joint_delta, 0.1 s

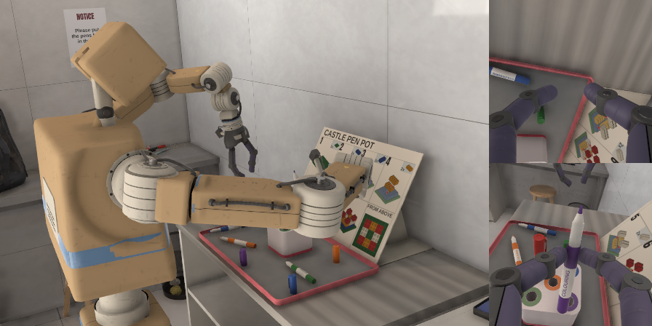R joints 82 33 -80 78 -37 39 143, 484 -32 983, -2 94 -33, 99 6 10, 9, tips 0 -11 146, 0 14 146. L joints 116 33 -101 91 -84 9 -13, 481 269 956, 22 0 -98, 92 32 21, 25, tips 0 21 146, 0 -20 146. Torso joints 427. Base. Camera -198 -1173 1439, 41 87 -27, 89 -44 -7

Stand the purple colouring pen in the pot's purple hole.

R439476522439554547476491t500508497i500488495 L500500500501500500501500t500500500i500500500 B500500500
